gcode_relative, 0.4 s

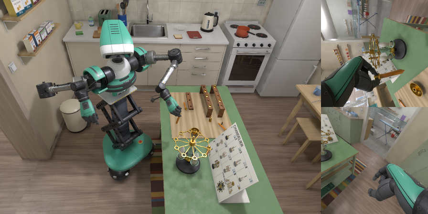R 330 -398 380, 12 22 -97, 86 -50 -1, 16, tips 15 25 125, 15 68 125, 6 44 74, -10 40 66, -21 38 59. L 580 68 279, 50 53 -68, -72 69 1, 2, tips 15 -34 124, 17 -56 126, 7 -45 63, -10 -42 56, -22 -42 51. Base. Camera 1152 -787 1278, -48 55 -68, 73 68 4

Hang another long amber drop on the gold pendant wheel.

T1 G91 G1 X0.0 Y0.0 Z0.0 A0.0 B0.0 C0.0 S15.6
T2 G91 G1 X70.6 Y3.9 Z50.7 A2.7 B-2.9 C-5.5 S0.0
T2 M100 (thumb) 0.2 -3.0 -1.2
T2 M100 (index) 0.4 3.6 -1.5
